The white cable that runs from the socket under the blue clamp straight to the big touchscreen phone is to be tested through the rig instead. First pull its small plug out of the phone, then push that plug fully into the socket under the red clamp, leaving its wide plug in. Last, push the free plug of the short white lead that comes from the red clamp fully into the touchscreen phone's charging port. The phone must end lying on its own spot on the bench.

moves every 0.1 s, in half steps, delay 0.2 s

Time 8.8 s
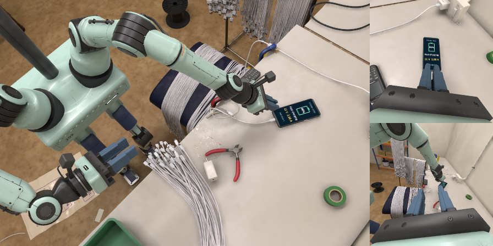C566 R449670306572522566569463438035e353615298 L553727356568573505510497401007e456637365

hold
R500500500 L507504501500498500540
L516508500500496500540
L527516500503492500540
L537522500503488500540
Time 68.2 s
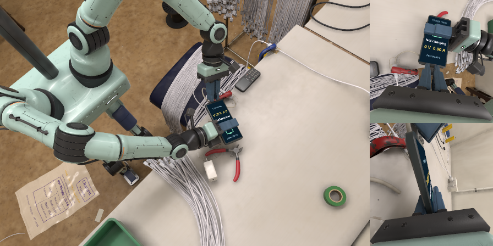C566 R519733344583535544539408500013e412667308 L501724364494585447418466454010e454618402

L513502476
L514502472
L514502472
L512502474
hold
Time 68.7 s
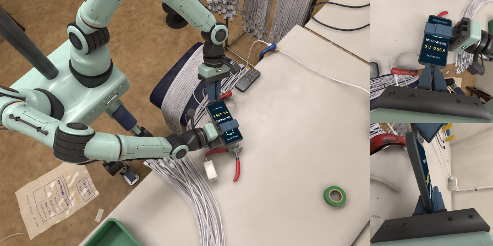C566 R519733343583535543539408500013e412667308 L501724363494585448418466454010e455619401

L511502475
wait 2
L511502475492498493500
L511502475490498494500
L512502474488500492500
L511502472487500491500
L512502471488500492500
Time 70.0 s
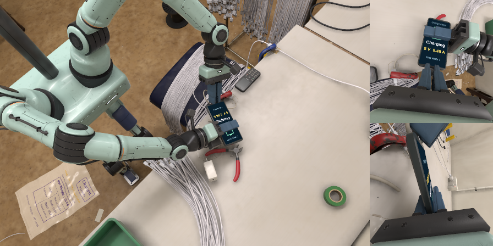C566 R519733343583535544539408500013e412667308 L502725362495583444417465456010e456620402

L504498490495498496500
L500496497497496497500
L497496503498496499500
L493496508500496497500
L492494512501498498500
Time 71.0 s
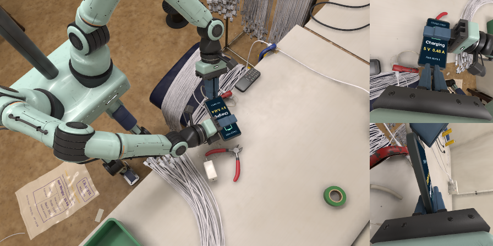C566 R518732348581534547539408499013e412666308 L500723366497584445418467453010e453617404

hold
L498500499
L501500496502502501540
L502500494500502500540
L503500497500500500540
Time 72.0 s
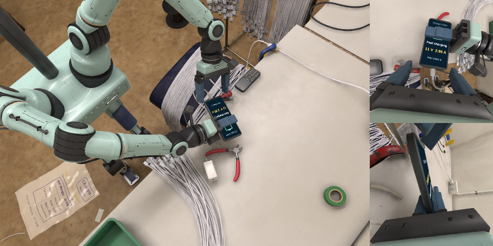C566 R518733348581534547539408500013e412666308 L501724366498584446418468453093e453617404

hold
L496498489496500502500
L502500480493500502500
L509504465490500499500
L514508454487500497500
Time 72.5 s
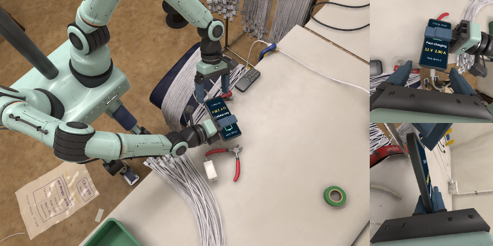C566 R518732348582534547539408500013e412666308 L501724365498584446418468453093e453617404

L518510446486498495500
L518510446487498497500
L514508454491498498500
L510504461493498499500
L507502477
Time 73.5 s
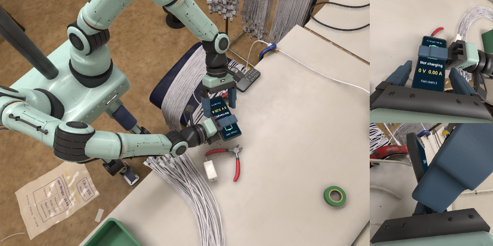C566 R518732348582534546539408500013e412666309 L506726352502578437417466455094e459622400

L500500500500500500460
L498498499500500500490
L498500499500500500490
L500500500500500500490
L500500500
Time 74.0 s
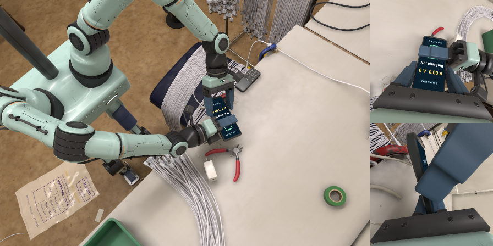C566 R518732348582534546539408499013e412666309 L506726352502578438417466455073e459623400

hold
hold
hold
hold
R500500500500500500522
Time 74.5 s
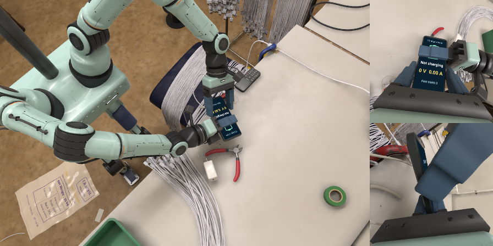C566 R518732348582534546539408499013e412666309 L506726352502578438417466455073e459623400

hold
hold
L500498500
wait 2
R491496495
R481492489
R462484477
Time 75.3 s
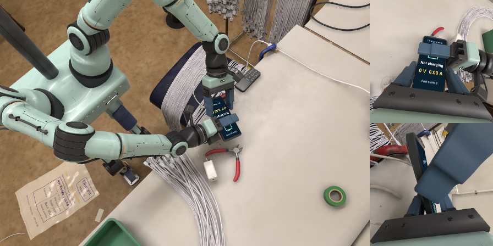C566 R518732348582534546539408499035e412666309 L506726352502578438417466455073e459623399

R446478471
R432472462
R426470460 L500500500500498500500
R423462457 L508500499501494498500
R422456458 L518502500503486497500
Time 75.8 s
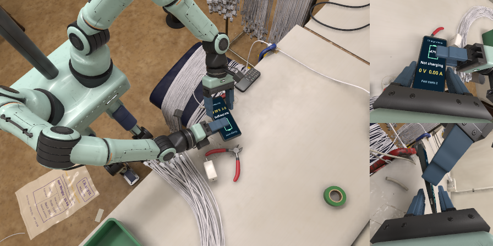C566 R508728342582534546539408499035e407659303 L506726352502578438417466455073e459623399

R422442456 L540502500505474494500
R419432456 L555506501506464490500
R419422456 L571508501508454488500
R419420456 L578508502509448487500
R423422457 L582508503510444485500
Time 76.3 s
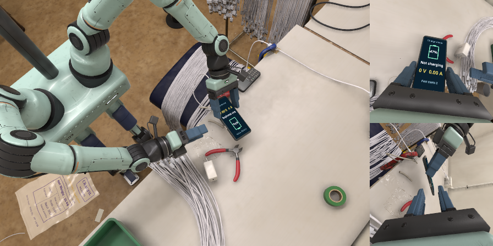C566 R488714331582534546539408500035e390640294 L515728352518580443427472438073e459623398

R429426459 L584508504512442484500
R444442470 L583508506512442484500e508516470
R460458479 L581508507512442486500e503522442
R479478490 L580508509511442488500e494528407
L581506507512442486500
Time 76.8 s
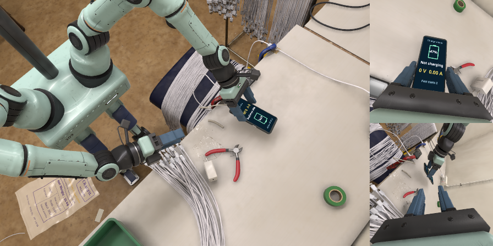C566 R474700323582534546539408500035e373627293 L533730353548581465459485410073e460626392

L583502506512442484500
L583500506512444484500
L580502506512444484500
L578506508512446484500
L573514505510452485500
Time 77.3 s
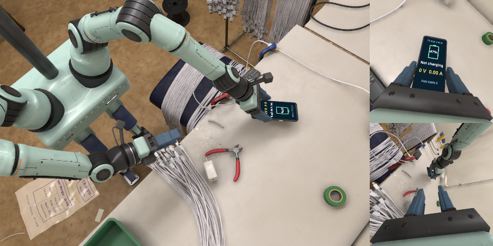C566 R473699322582534546539408499035e372626294 L549732355563577494496495400073e459634374

L571524504508462488500
L564538503504474493500
L560550502502486494500
L548552500
L538548499
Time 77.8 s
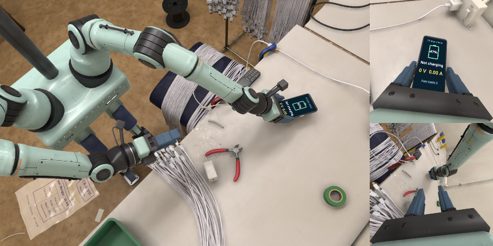C566 R473699322582534546539408499035e372626294 L565737356567572519527500404073e465652366

L524538500
L514530499500500500500
L506518500
L501510498
hold
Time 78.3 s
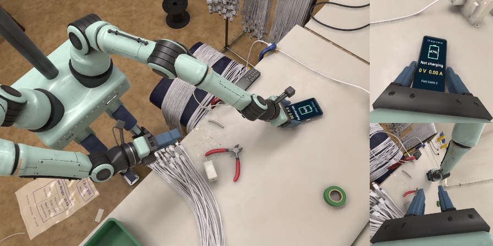C566 R473699322582534546539408500035e372626294 L571747356567571520528501404073e471667367

L500502500
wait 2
L498496499
L497490500
L492476501
L487458502
L475442502e476434487
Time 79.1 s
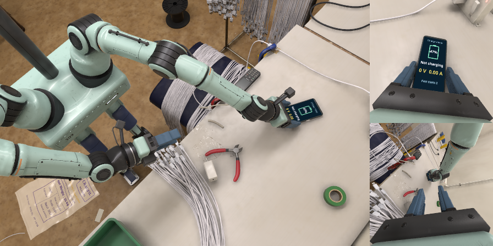C566 R473699322582534546539408499035e372626294 L571747356567571520528501404073e471667367

L465434504e467420487
L451430502499506502500e457408489
L441436504497512503500e453402499
L435450504496522505500
L435464501495530506500
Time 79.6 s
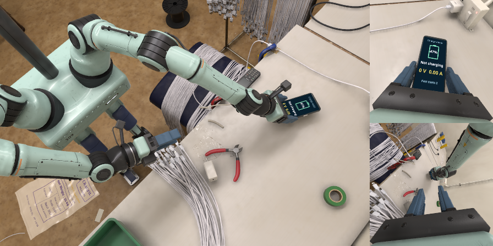C566 R473699322582534546539408500035e372626293 L565735356567571519527500404073e466653365

L438482498494540510500
L437494496491548513500
R507506504 L438500498490554515500
R513512509 L439502497488554514500
R521518513 L447500496491546511500
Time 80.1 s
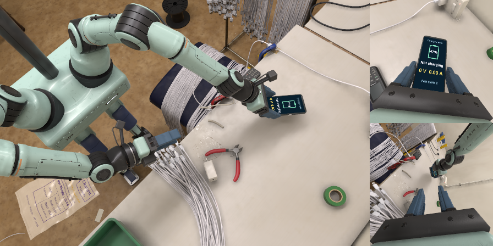C566 R473699322582534547539408499035e372626294 L551728356565576499502497400073e458634371

R524518513 L459500496492536509500
R525520511 L467500495495528506500
R525520514 L472500499495526506500
R527522515 L470502498495526506500e526508610
R527522515 L473498500495524506500
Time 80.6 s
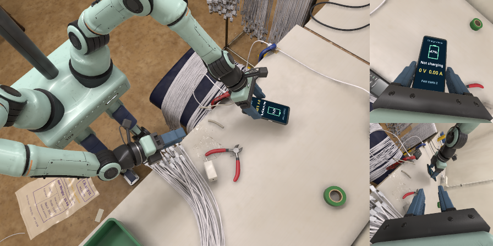C566 R477702324582534547539408499035e376629293 L540729356554580474471489405073e461627391

R528524517 L474496499495524506500
R531524516 L474494499496524505500
R531524516 L473496498495524506500
R538530520 L466498497492530506500
R547538525 L457500497492536509500
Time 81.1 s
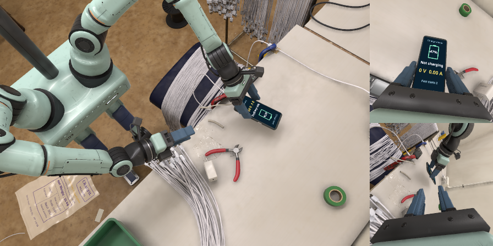C566 R484707328582534547539408500035e383634293 L533729356544581462454484413073e466630414

R556546530 L449498498489542509500
R563552534 L442496497489548512500
R565554535 L438496498488550511500
R563550534 L442494500488548511500
R554542529498502499500 L452496500489540509500
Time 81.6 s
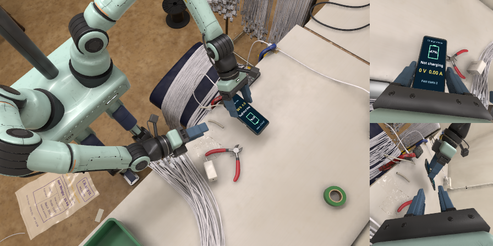C566 R494716334582534547539408499035e394644295 L524729355526581448433476430073e468642436

R540532521 L463496500493530508500
R525520514 L474498499496518505500
R512510505 L487498499497510503500
hold
hold
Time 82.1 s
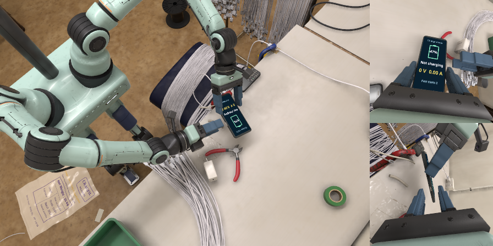C566 R505725340582534546538408500035e404654300 L514728355505579438418468453073e468656448

hold
hold
hold
R509502505
R519508511
R535514520
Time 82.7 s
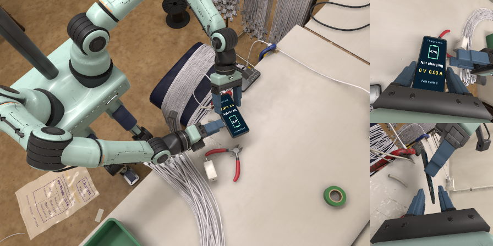C566 R506725340582534546538408500035e404654301 L513728355503578438418467454073e468657448

R547522528
R559524533
R562526536 L500500500
R559524533
R550522528
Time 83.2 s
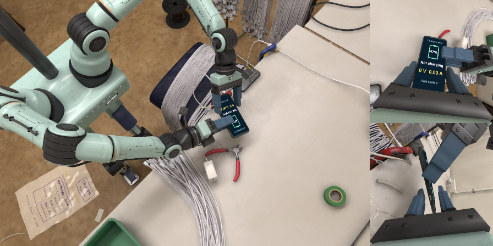C566 R517730346582534546538408500035e411663307 L513728355503578438418467454073e468657448

R537516522500500500500
R527510515
R516506509
hold
hold
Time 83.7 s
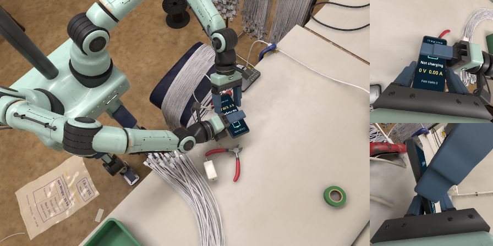C566 R525733351582534546538408500035e415670313 L513728355503578438418467454073e468657448

hold
R500500500500500500465
hold
hold
hold
L497500500500500500500
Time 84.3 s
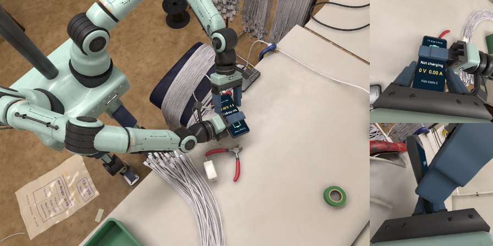C566 R525734351582534546538408500013e416671314 L513728355503578438418467454073e468657448

hold
hold
hold
L498502499500500500521
hold
L500500500
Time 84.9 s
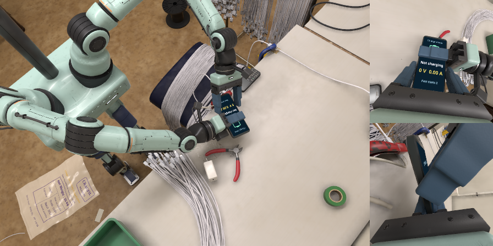C566 R525734351582534546538408500013e416671314 L513728355503578438418467454073e468657448

hold
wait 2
L496498507
L491496519
R500498500 L482490535
L476486551
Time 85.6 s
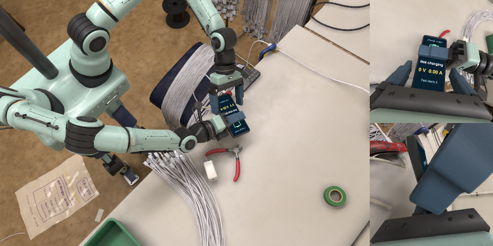C566 R525734351582534546538408500013e416671315 L512727356503578438418467454094e467657449

L470484562
R498498499 L469484566
R491498495 L471484557
R479496490 L476488548
R460492479 L478494531504500495500
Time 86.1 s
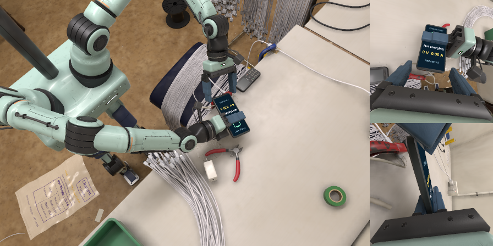C566 R525733351582534546538408500013e416671315 L507724368504578438418467454094e460654457

R444488470 L479504518505500488460
R423482457 L473512506508498478460
R410480451 L469520499511496470460
R403478447 L463524494512496465474
R401480446500498500500 L463524491512496465500
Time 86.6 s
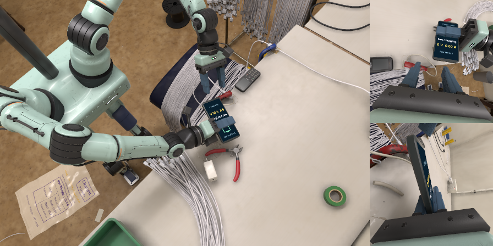C566 R514731345582534546538408500013e411665306 L502725373511580441416476452054e453649462

R401478446 L465520491510498474500
R401480446 L478508494507498480500
R410480451 L490500499503498487500
R424484460
R443488471
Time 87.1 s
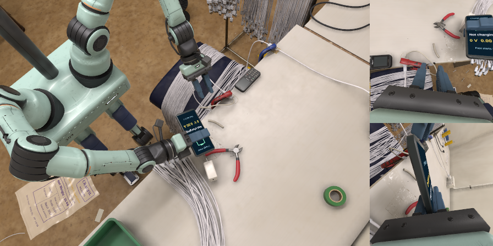C566 R492726333582534546538407500013e398651294 L495729372529580447414498449028e450623439

R462492480 L502500501
R478496489
hold
hold
hold
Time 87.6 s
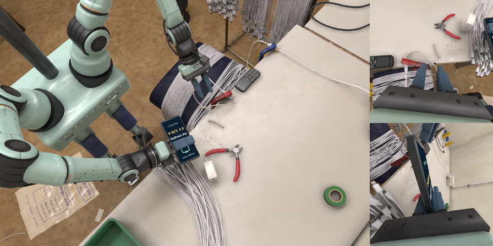C566 R482724327582534546538407500013e389645290 L495729372531579448414500449028e449620434

L496508502498508499492
L490516502496518499500
L485526505494528500500
L486528507493534499500e509634657
L488528511493538496500
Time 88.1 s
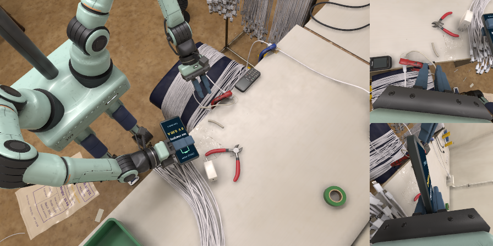C566 R482724327582534547538408500013e389645290 L493731372526578444410499457020e451626443

R500498500 L481534510490544496500e488680635
L475540510488550495500e480684608
L475546507489546498500
L479544503491538498500
L489536498496522499500
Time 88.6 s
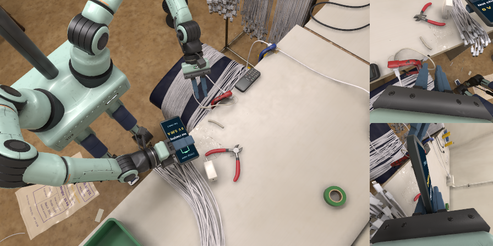C566 R482724327582534546538408500013e389645290 L489739375508573432401500488020e449664472

L494526495498512499500
L498516496
hold
hold
hold
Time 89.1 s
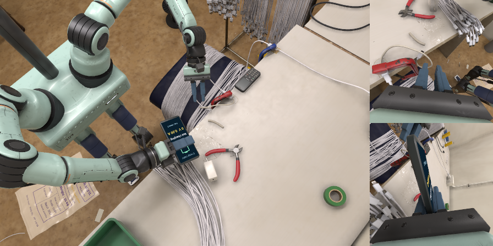C566 R482724327582534546538408500013e389645290 L488745374501572431400500499020e449674473

L500502497
L501506493
L499514486
L500518482
L500522479
L500522479
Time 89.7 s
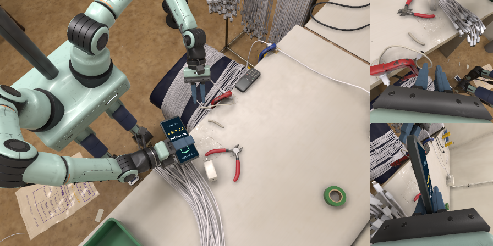C566 R482724327582534546538408500013e389645290 L488747372501572431400500499020e452674472

L500522479
L500518482
L501512487
L500506494
hold
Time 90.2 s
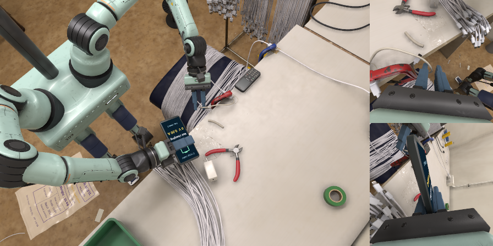C566 R482724327582534546538408500013e389645290 L488751368501572431400500499020e456676468

hold
hold
L500500500500500500497
hold
L500500500500500500497
hold
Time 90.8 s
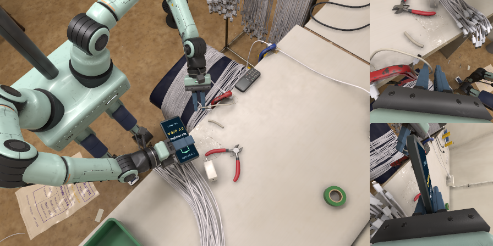C566 R482724327582534546538408500013e389645290 L488751368501572431400500499017e456676468

L500500500500500500497
hold
L500500500500500500497
hold
L500500500500500500497
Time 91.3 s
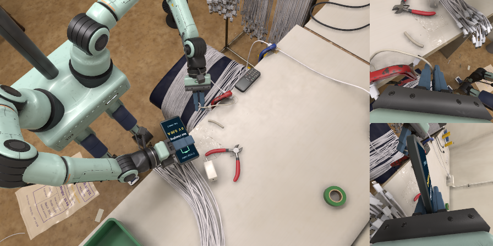C566 R482724327582534547538408500013e389645290 L488751368501572431400500499007e456676468

hold
hold
hold
hold
L498500499500500500507
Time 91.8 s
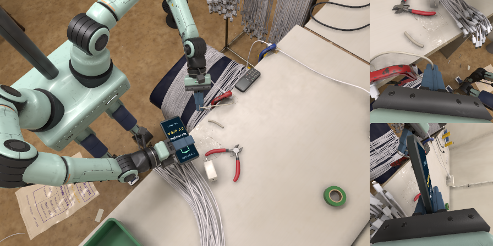C566 R482724327582534546538408500013e389645290 L488751368501572431400500499003e456676468

hold
hold
hold
hold
hold
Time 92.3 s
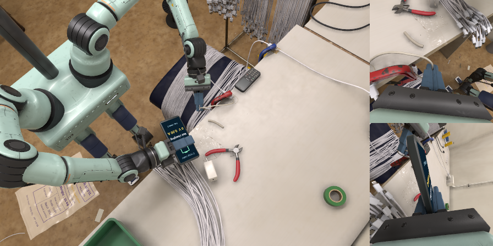C566 R482724327582534546538408500013e389645290 L488751367501572431400500499004e456676468

L500496500503498500500
L497490497506498500500
L493480496513496501500
L490472494520494502500
L494466489529490504500
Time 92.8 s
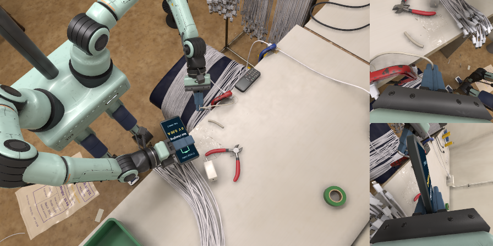C566 R482724327582534546538408500013e389645290 L487751367502573432400500498004e457673467

L496462483536482505500
L503462479540472506500
L508462478544464507500
L517464475543456511500
L525468471540448511500
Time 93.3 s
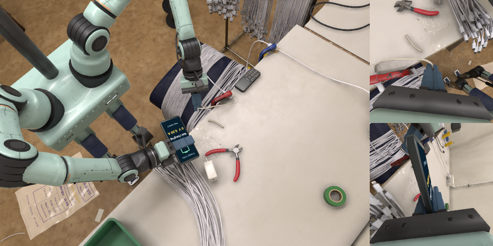C566 R482724327582534546538408500013e389645290 L486744365505586449401499488004e463647450

L530476468532442512500
L536482465525438511500
L540490463519434511500
L543494463516432512500e533528444
L546496466512432511500
